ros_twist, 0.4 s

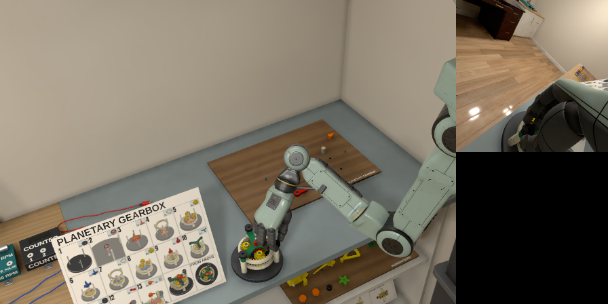R 310 350 103, -1 1 -100, -50 87 1, 18, tips 20 36 149, 31 74 151, 8 73 150, -13 49 79. Base. Camera -620 694 1271, 75 -18 -64, -30 -95 -8

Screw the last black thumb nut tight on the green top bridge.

twist: {linear: {x: 0.000, y: 0.000, z: 0.000}, angular: {x: 0.00, y: 0.00, z: 0.00}}
gripper: {position: 0.000}
thumb: {thumb_x: 0.005, thumb_y: 0.055, thumb_z: -0.020}
index: {index_x: -0.004, index_y: -0.039, index_z: -0.013}
middle: {middle_x: -0.002, middle_y: -0.028, middle_z: -0.013}
ring: {ring_x: 0.000, ring_y: 0.000, ring_z: -0.009}
cmd_vel: {linear: {x: 0.000, y: 0.000}, angular: {z: 0.000}}
